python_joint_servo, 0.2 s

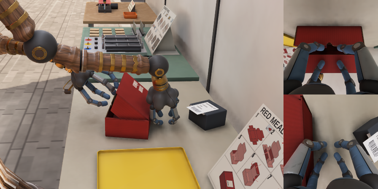R joints -20 28 20 57 9 -70 56, 787 -54 36, 22 31 -92, 55 -82 -14, 41, tips 0 -31 180, 30 0 179, 0 30 179, -30 0 179. L joints -26 -19 -7 110 -26 -42 -15, 554 7 124, 78 -18 -60, -25 79 -57, 69, tips 0 43 179, 43 0 179, 0 -45 178, -46 0 179. Torso joints 564. Base. Camera 486 -1291 705, 14 90 -41, 99 -14 3
right.servo_j([-0.346, 0.491, 0.345, 0.993, 0.159, -1.219, 0.985])
right.gripper.move(0.041)
right.move_thumb(0.000, -0.031, 0.180)
right.move_index(0.030, 0.000, 0.179)
right.move_middle(0.000, 0.030, 0.179)
right.move_ring(-0.030, 0.000, 0.179)
left.servo_j([-0.462, -0.329, -0.115, 1.925, -0.446, -0.736, -0.268])
left.gripper.move(0.069)
left.move_thumb(0.000, 0.043, 0.179)
left.move_index(0.043, 0.000, 0.179)
left.move_middle(0.000, -0.045, 0.178)
left.move_ring(-0.046, 0.000, 0.179)
torso.move(0.564)
base.move(0.000, 0.000, 0.000)

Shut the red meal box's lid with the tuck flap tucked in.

right.servo_j([-0.354, 0.477, 0.342, 1.009, 0.152, -1.208, 0.993])
right.gripper.move(0.040)
right.move_thumb(0.000, -0.030, 0.179)
right.move_index(0.029, 0.000, 0.179)
right.move_ring(-0.030, -0.001, 0.179)
left.servo_j([-0.464, -0.331, -0.113, 1.925, -0.434, -0.751, -0.276])
left.move_thumb(0.000, 0.044, 0.179)
left.move_middle(-0.001, -0.046, 0.179)
left.move_ring(-0.047, 0.000, 0.179)
